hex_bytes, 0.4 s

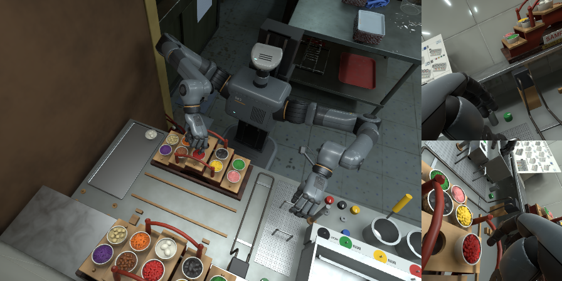R -46 885 550, -34 89 -29, 59 -4 -81, 39, tips 16 8 124, 27 84 125, 6 44 74, -13 40 66. L 319 889 313, -38 88 -30, 25 41 88, 36, tips 17 -20 124, 26 -73 125, 6 -73 125, -15 -73 121. Base. Camera 1869, 2 84 55, 100 -3 0

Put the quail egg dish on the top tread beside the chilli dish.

76A3CA9AD7F89DB7329628008008008008008008008008008008008008008008008008008009F3800800800800800800800800800800800800800800800
